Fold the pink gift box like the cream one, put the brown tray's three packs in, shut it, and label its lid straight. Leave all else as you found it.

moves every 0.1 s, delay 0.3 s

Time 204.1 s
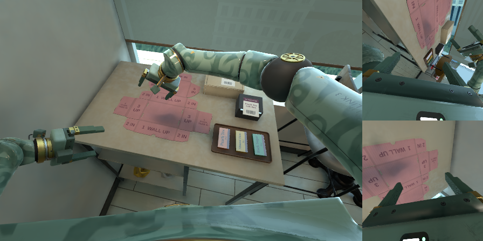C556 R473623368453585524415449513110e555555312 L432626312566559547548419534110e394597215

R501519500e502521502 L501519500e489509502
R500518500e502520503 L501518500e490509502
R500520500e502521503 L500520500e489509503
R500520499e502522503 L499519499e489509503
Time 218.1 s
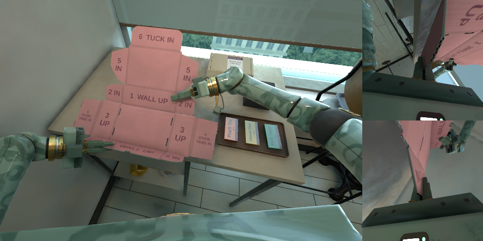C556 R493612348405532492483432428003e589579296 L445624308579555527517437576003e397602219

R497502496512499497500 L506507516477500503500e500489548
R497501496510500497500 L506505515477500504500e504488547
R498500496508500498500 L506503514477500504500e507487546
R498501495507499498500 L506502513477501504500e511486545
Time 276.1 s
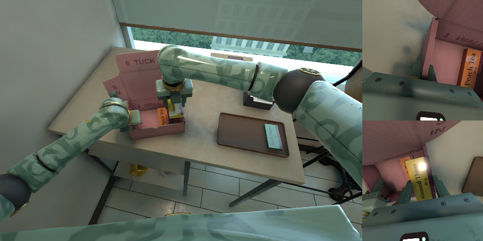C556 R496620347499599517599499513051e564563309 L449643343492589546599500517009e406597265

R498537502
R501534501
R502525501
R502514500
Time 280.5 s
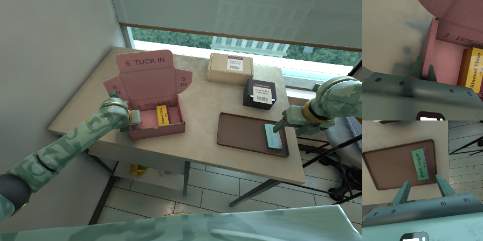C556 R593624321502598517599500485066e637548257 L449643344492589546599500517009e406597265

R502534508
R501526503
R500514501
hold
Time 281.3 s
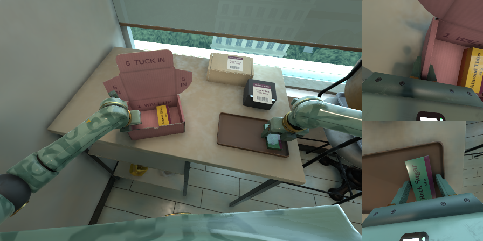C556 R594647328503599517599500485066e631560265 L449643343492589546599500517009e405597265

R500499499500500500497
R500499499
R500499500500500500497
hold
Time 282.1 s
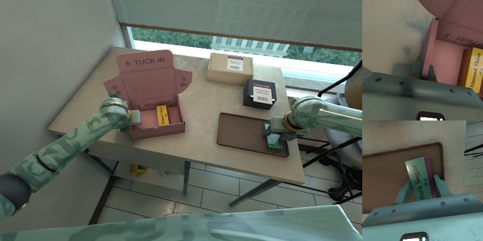C556 R594647328503599517599500485053e631560265 L449643343492589546599500517009e406597265

hold
hold
hold
hold
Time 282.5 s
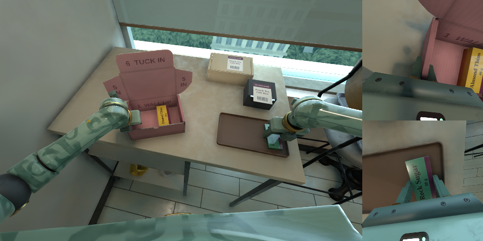C556 R594647327503599517599500485052e631560265 L449643343492589546599500517009e406597265

hold
hold
hold
R500475499
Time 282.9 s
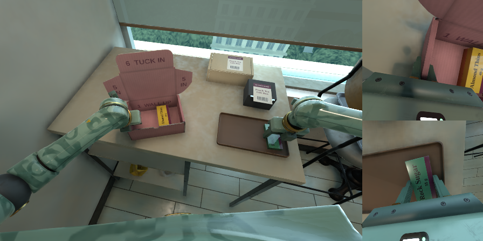C556 R594647328503599517599500485052e631560265 L449643343492589546599500517009e406597265

R499452499
R497444499
R492450500e505482497
R483459503500498500500e500488506
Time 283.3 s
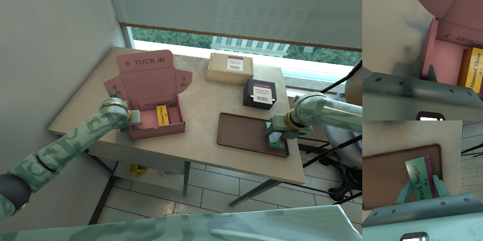C556 R594643327503599517599500485052e632558265 L449643343492589546599500517009e405597264

R472469505500497500500
R458482507500496500500
R448491510500496500500
R441497512500495500500
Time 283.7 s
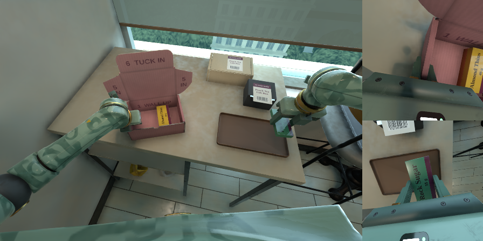C556 R589621329502598517599500487052e634550264 L449643344492589546599500517009e405596265

R437500512500494500500
R436501512500494500500
R436502512500495500500
R436501512500495500500
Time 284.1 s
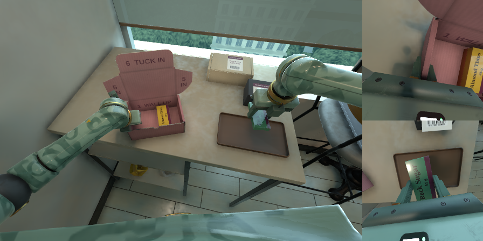C556 R566617333501598517600500493052e626555278 L449643343492589546599500517009e406597265

R437502512500494500500
R437501512501494501500
R436501512501494501500
R436501512500494500500
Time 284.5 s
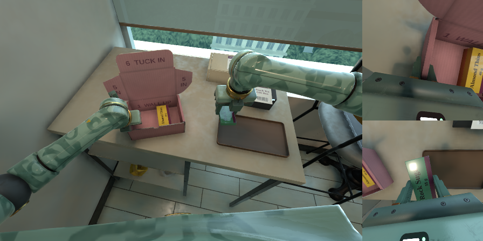C556 R538618338500599517600499502052e607560296 L449643343492589546599500517009e406597265

R436501513500495500500
R437502513501495501500
R439503512501494501500
R449509510501495501500
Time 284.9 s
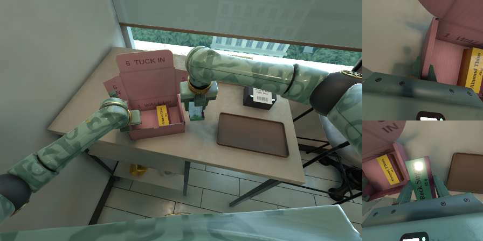C556 R511619344499599516599499510052e583562307 L449643343492589546599500517009e406597265

R462517508501497501500
R479528506
R492535503501499501500
R500533502
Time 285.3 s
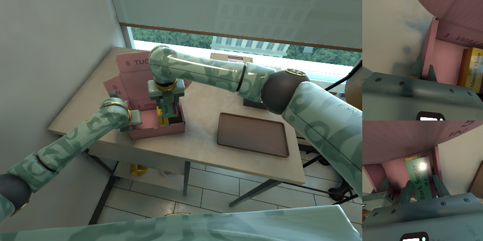C556 R487622348498599516599499517052e557563309 L449643343492589546599500517009e406597265

R502526501
R502514500
hold
R501500500
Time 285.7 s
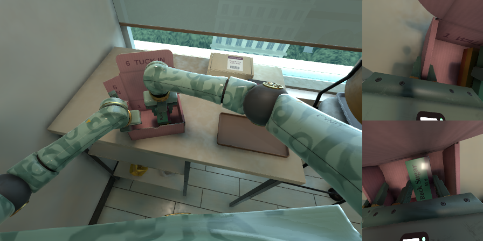C556 R483635349497599517598500518052e548569306 L449643343492589546599500517009e406597265

hold
R501500500500500500511 L501499499501500499515
hold
hold
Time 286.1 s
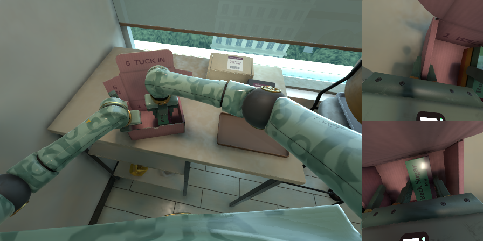C556 R483638349497598517598500518052e548571305 L449643343492589546599500517009e406597265

L500499500500500500500
R500497499 L500496499
R500481497 L500477495
R502463495 L501457490
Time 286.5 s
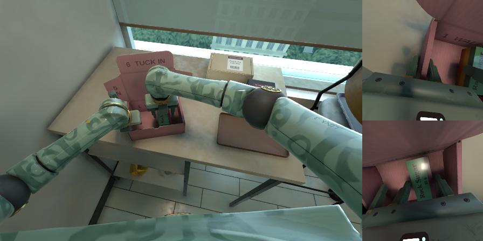C556 R484638349497598517598500518063e548571305 L450643343493588546599499517024e405597264

R505456495500497501500 L500449489500503500500
R508459496501491502497 L498453492501509499504e483484504
R515466502503481503500 L491461497503519498500
R522473507504471505497 L485470501504529497504
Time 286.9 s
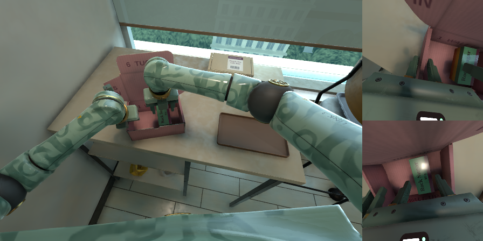C556 R484628348496598517598500519063e551568307 L450631341493588547599499516024e404595265

R528477510505463507500 L481476503505536497500
R531479510505460508497 L480478504506540496504
R532479511505459508500 L479479503507541496500
R532479510506459508497 L478478503507540496505e481481488
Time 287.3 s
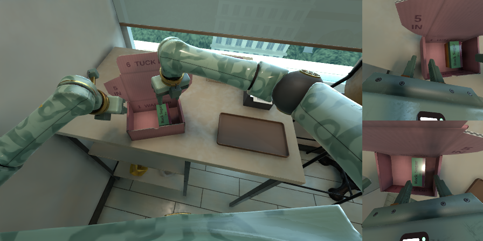C556 R491614350484597519587505549057e564564309 L445616340511586549599496484032e393588263

R532480510506460508500 L478478502507540496500e490486497
R532480510506460508497 L479479501507540495504e496489506
R529482511506462507500 L480481503506538496500e503491516
R524483513506466506497 L481483507506534497500
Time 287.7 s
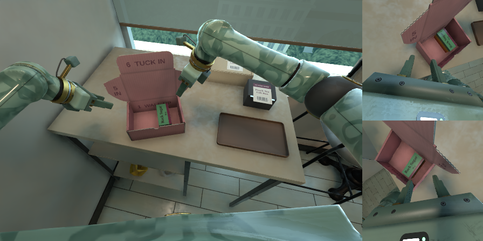C556 R505606355463592510543507590051e582565306 L436607341544580540573495431041e381578256

R514487519504476505500 L487488514504525498500
R505492525502485503500 L491492521502515498500
R497496530501493501500 L495496527501507499500
R493498529501498500500 L497499529
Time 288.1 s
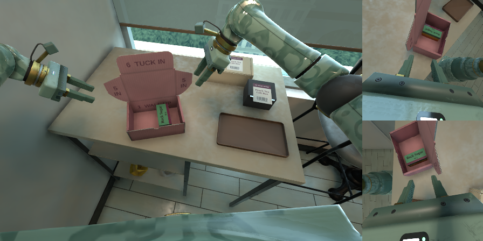C556 R515599359452588496496502600045e587563305 L428600343563575521533498406045e381573262

R494499519 L499501520500500501500
R497500509 L500500509
hold
R499499500 L500499500
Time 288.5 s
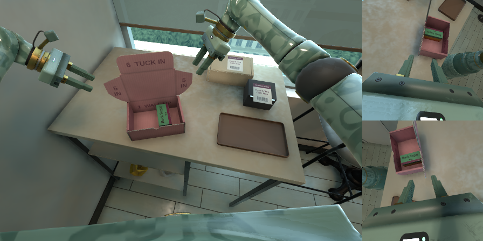C556 R515597371450586490481501598045e574557310 L425598355567573512518500402045e389570275

L500500500
hold
hold
hold
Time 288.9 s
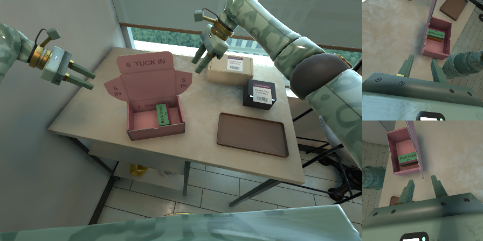C556 R515597373451586491482500598045e570555311 L425598356566574513519500402045e391569278

R496509498500500500497 L507508501500500500497
R491519497500500500494 L514516502500500500493
R489523497 L517519503
R490522498500501500496 L516519503500501500497
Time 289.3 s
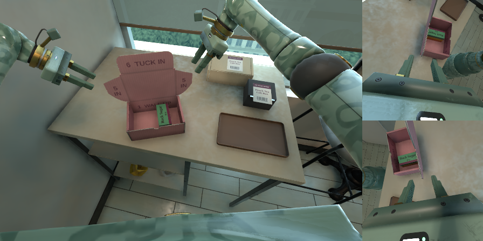C556 R514597373451587491482500598045e570555311 L425599356566574513519500402045e391569278

R490523497 L516519502
R490521497 L515518502
R494512498 L510511501
hold
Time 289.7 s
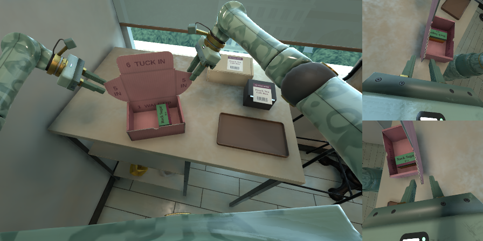C556 R510607372451586491483501598035e567560310 L432607358567574512518500402035e395573279

hold
R500499499500500500483 L500499499500500500482
hold
hold
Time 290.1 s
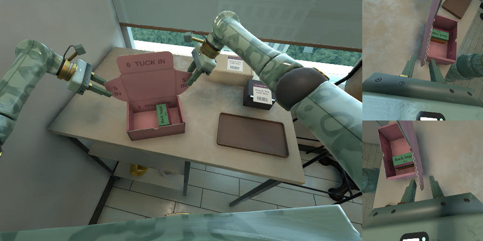C556 R508612371451587491483500598035e565562310 L436611358567574512518500402035e398575280

hold
R501499499500500500482 L500499500500500500483
hold
R500500500
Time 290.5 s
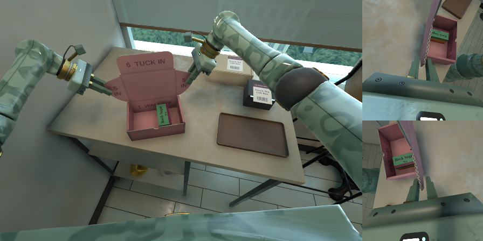C556 R508612371451587491483501598018e565562310 L436611358567574512518499402017e398575280

hold
hold
R500500495502511500500 L501500494501489501500
R501501489504522501500 L503500488503478501500
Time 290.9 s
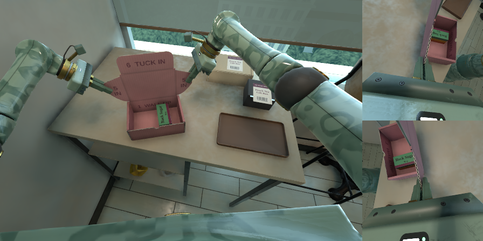C556 R508612371451586490483501598002e564562310 L436611358567574512518500402002e398575280

R501501483505527502500 L506501483504473500500
R499502484504527502500 L506501484503473499500
R497502486504527503500 L506502486503473499500
R497503486504528503500 L508503488503473498500e492513470
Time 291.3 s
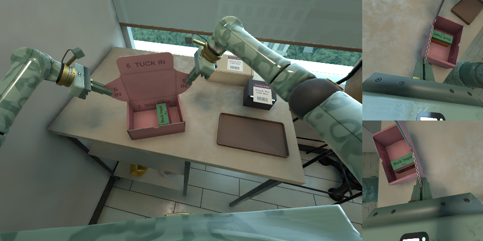C556 R508612368450586504504497600002e574567307 L437611355562574528538504407002e392579272

R496503486503528503500 L510503488503472498500e500516475
R495503487503527504500 L511503489503473497500e508520481
R494504489503526504500 L512504491503474497500
R493504490503526504500 L512504492503474496500
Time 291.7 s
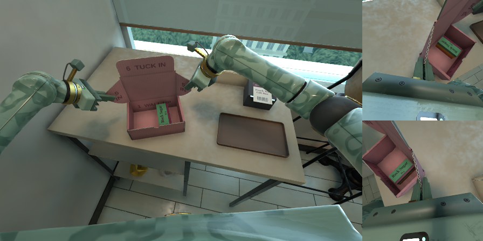C556 R507612362454583530544492589002e588573300 L440612350545570556572508431002e385584256

R492504490503527505500 L513504493504473496500
R492505491504527506500 L513505494505473495500
R491505492504526506500e478519493 L513505495505474495500
R491505493504526507500e475520492 L513505496506474495500
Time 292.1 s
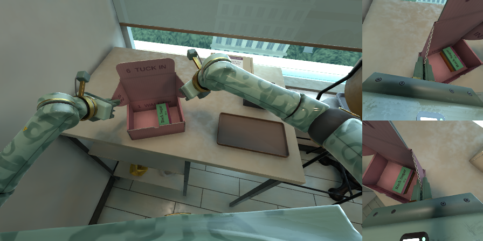C556 R504613358465579551576492564002e588579297 L444612346521564574594508466002e392595248

R491506493506526508500e472522488 L513506497507474494500
R492507493508523508500e474523485 L512508496510477494500
R495511492514516507500e488520483 L508511494515484497500
R499516491521508506500e505517481 L504516492521492501500
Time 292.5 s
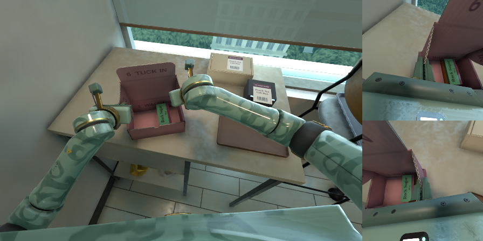C556 R501614354482572567596498529002e579588294 L450614344493555583600503506003e413609243

R503519491525502504500e514513482 L501519491524499504500
R504519492525499502500e514510484 L500519491524502506500
R503513495517498501500 L500513494516502504500
R502506498 L500506497506501501500
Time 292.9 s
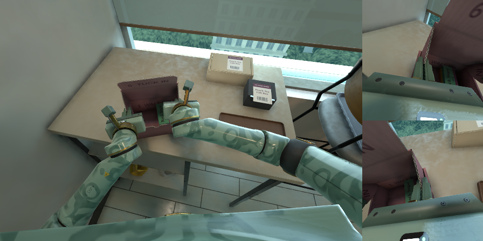C556 R499619350489551585599504510002e574596287 L453619341478531592597496525003e424614235

R501502500501501499500 L500502499
hold
hold
R501501500500501500512
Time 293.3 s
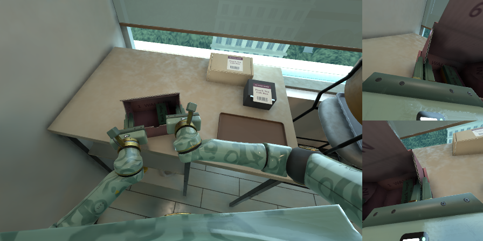C556 R499623348486533593599504514002e578599282 L453623339479512597598496522002e421614229

hold
hold
R500499500500500499500
R500499499
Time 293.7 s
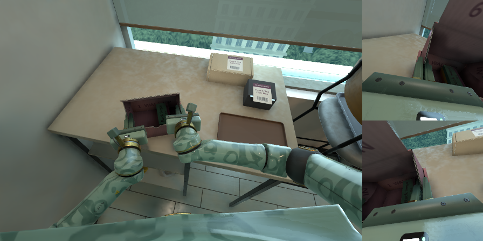C556 R499623348486532594599504514004e578599282 L453623339479511597598496522002e421614229

R502495488
R504491474
R505486470500498496500e510504490
R507483475499496491497e512499497
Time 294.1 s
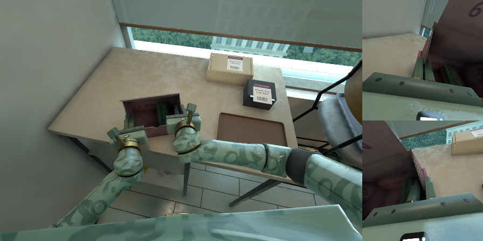C556 R500623348487533594599503513014e578599282 L453623339479512597598496522002e420614229

R509478484498492482500e514491506
R512473492497487474500e516484514
R514469497496485469500e515478521
R514469499496484466500e512475523
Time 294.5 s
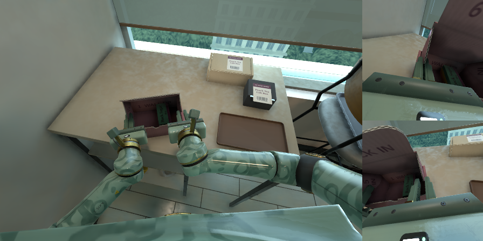C556 R502617337485535592598494518011e582601278 L453623339479512597598496522002e420614229

R512468502496482465500e508472524
R509470505495481466500e505470526
R504472510494480468503e501466528
R498475516494478469500e497462529
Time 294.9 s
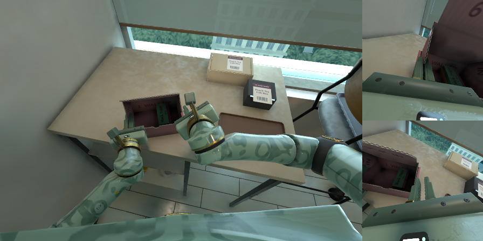C556 R508605335484547587580454540011e588592286 L453624339479512597598496522002e420614229

R495476519493477470496
R493477520492478471497
R489479517493480474500
R483484514494483478504
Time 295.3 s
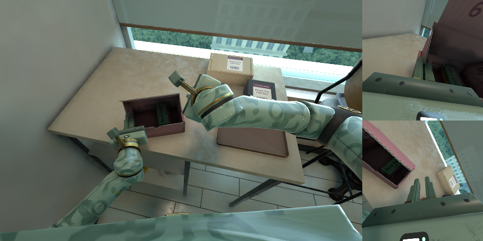C556 R509593341484562577535431563014e589578297 L453624339479512597598496522002e420614229

R472492507496489486500
R461499500498495494505
R457503494
R458506491500500500504
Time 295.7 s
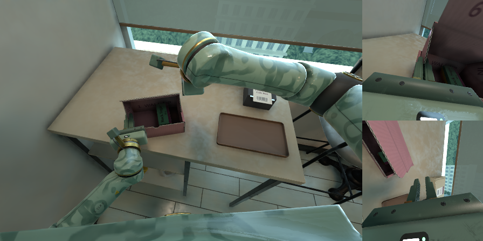C556 R505586347488574567494432574015e582563307 L453624339479512597598496522002e420614229

R467510487
R477514483500500501505
R486517480
R490519480500500500530
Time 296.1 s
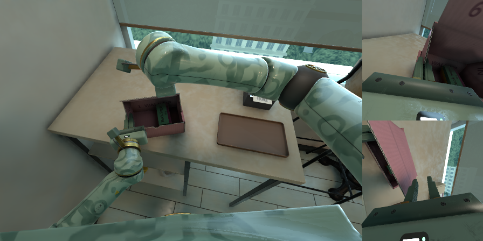C556 R488587345489576565487435575024e565561310 L453624339479512597598496521002e420614229

R492522487499499500500
R494525496497499500521
R497525505493500499500
R497524511488500499503
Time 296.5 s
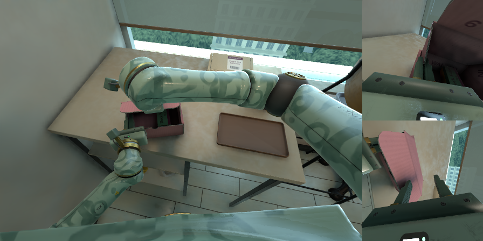C556 R480595337489575565487434574058e557565309 L453624339479511597598495521003e420614229

R497523513486500499500
R498522512486500499500
R499516509490500499500
R500509505495500499500
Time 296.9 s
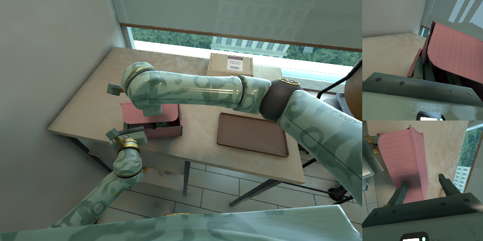C556 R478604340491583555486444581079e556568308 L453624339480511597598494521003e420614229

hold
R500501502
hold
hold
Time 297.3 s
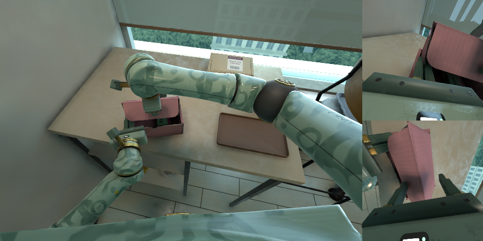C556 R478610343493589544484455588080e553568307 L453624339479513597598496522002e420614229

R500502500494501500495
R499505500488501499489
R498506501486501499500
R498506501485502498484
